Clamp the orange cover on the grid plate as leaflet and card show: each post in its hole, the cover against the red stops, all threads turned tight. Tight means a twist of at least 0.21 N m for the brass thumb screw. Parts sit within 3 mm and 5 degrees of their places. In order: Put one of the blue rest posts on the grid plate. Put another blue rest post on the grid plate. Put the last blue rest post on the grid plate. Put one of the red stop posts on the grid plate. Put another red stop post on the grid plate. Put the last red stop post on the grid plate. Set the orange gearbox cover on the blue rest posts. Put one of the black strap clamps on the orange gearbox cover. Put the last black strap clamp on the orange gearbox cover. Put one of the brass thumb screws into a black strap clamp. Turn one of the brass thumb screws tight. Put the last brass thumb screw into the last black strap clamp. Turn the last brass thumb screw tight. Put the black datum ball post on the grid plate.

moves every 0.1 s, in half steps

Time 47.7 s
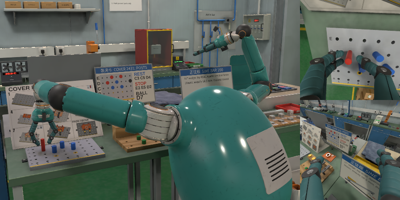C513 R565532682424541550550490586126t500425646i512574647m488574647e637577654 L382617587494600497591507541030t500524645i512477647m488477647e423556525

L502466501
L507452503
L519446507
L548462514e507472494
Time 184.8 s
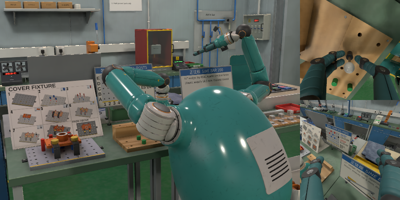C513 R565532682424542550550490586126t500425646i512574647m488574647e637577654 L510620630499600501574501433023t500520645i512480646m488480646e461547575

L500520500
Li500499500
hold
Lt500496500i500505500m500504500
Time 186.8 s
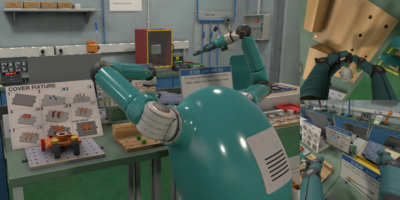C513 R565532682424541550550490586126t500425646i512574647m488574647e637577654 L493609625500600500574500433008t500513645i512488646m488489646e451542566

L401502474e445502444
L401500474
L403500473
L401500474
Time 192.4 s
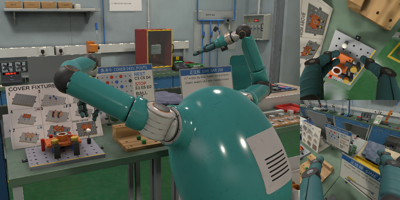C513 R565532682424542550550490586126t500425646i512574647m488574647e637577654 L430592600494600503574507433053t500536645i512466646m488465646e428540524

L516472465
L507488483
L504496495
L503498499
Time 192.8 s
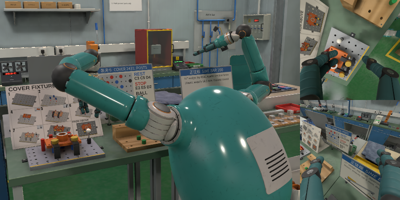C513 R565532682424541550550490586126t500425646i512574647m488574647e637577654 L433588595494600503574507433059t500539645i512462646m488462646e428538520

hold
hold
hold
hold
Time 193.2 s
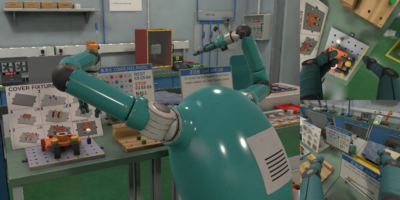C513 R565532682424541550550490586126t500425646i512574647m488574647e637577654 L433587595494600503574506433059t500539645i512462646m488462646e428538520

hold
hold
hold
hold
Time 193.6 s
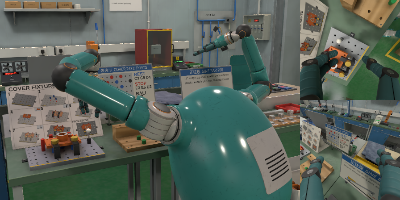C513 R565532682424541550550490586126t500425646i512574647m488574647e637577654 L433588595494600503574506433059t500539645i512462646m488462646e428538520

done
